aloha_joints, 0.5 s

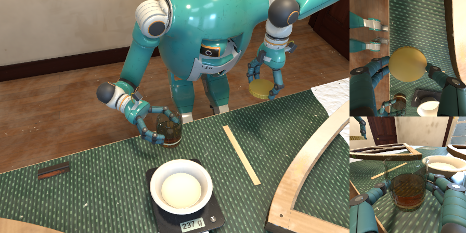R joints 18 20 42 130 -91 74 -134, 443 -289 76, 72 67 -19, 68 -73 0, 71, tips 0 -45 145, 12 43 147, -12 43 147. L joints 150 49 -97 104 -59 79 86, 439 15 170, -1 0 -100, 99 13 -1, 70, tips 0 44 145, 12 -43 147, -12 -43 147. Torso joints 347. Camera 1010 -420 713, -68 19 -71, 27 96 -1
[2.620, 0.861, -1.700, 1.810, -1.023, 1.373, 1.509, 0.56, 0.000, 0.044, 0.145, 0.012, -0.043, 0.147, -0.012, -0.043, 0.147, 0.318, 0.352, 0.726, 2.276, -1.586, 1.292, -2.330, 0.57, 0.000, -0.045, 0.145, 0.012, 0.043, 0.147, -0.012, 0.043, 0.147, 0.347]

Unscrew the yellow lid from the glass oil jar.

[2.468, 1.109, -1.682, 2.003, -1.175, 1.370, 0.764, 0.44, 0.000, 0.009, 0.137, 0.012, -0.014, 0.141, -0.012, -0.014, 0.141, 0.312, 0.387, 0.918, 2.141, -1.612, 1.231, -2.339, 0.45, 0.000, -0.010, 0.137, 0.012, 0.013, 0.141, -0.012, 0.013, 0.141, 0.347]
